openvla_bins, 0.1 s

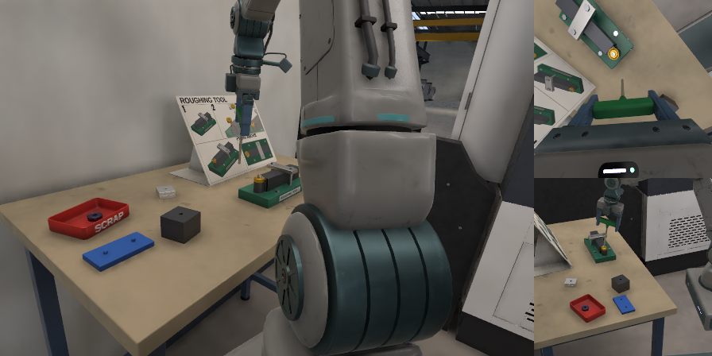R -60 -132 707, -12 87 48, 22 49 -84, 83. Base. Camera 338, 8 -94 -32

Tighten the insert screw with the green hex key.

134 126 135 128 104 114 170 128 128 128
